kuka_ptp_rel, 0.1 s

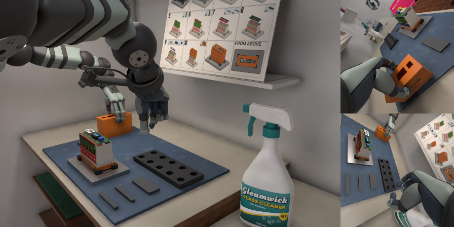R joints 146 53 50 115 47 -18 -62, 476 -194 178, 0 0 -100, 76 65 0, 11, tips 15 23 90, 15 57 92, 5 36 62, -8 34 55. L joints 111 29 31 46 10 -74 -108, 608 276 71, 0 0 -100, -7 100 0, 56, tips 13 -5 104, 20 -74 105, 5 -74 105, -8 -34 56. Torso joints 710. Base. Camera 192 -672 378, 55 79 -28, 81 -58 -2

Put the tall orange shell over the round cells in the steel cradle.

R: GRIP(11.6)
L: PTP_REL {A1 -0.51, A2 0.01, A3 0.07, A4 -0.12, A5 -0.26, A6 0.26, A7 -0.04}
L: GRIP(46.2)
L: SET_index({index_x 0.0, index_y 1.2, index_z 0.0})
